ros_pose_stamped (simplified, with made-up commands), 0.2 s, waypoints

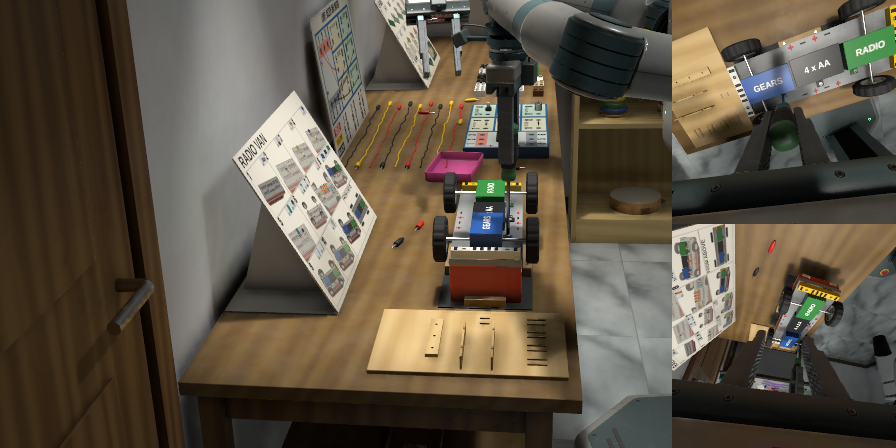R 544 -192 316, 0 66 -75, -100 0 0, 52. L 465 160 244, 0 0 -100, -35 -94 0, 29. Base. Camera 718 1789 760, 3 -93 -36, -100 -1 -6
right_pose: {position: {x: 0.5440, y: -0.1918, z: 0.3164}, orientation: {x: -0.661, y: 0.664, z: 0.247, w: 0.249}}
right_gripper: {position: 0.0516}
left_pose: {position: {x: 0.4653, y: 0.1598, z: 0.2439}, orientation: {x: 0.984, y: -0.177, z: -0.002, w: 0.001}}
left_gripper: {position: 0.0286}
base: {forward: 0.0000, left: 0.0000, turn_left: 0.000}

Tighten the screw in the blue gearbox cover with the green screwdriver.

right_pose: {position: {x: 0.5445, y: -0.1918, z: 0.3162}, orientation: {x: -0.661, y: 0.664, z: 0.247, w: 0.248}}
left_pose: {position: {x: 0.4658, y: 0.1604, z: 0.2402}, orientation: {x: 0.965, y: -0.261, z: 0.000, w: -0.001}}
left_gripper: {position: 0.0188}
base: {forward: 0.0001, left: 0.0001, turn_left: 0.000}
